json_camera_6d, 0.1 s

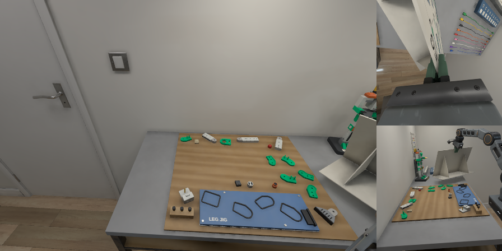R 695 84 439, 43 60 68, 78 -63 6, 3. Base. Camera 622, 0 -82 -57
{"arm": {"position": [0.695, 0.084, 0.439], "rotation": [-0.464, -0.498, 0.733, 0.775, -0.628, 0.064], "gripper": 0.003}, "base": [0.000, 0.000, 0.000]}

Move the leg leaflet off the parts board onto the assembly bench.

{"arm": {"position": [0.729, 0.106, 0.437], "rotation": [-0.431, -0.512, 0.743, 0.782, -0.623, 0.024], "gripper": 0.000}, "base": [0.000, 0.000, 0.000]}
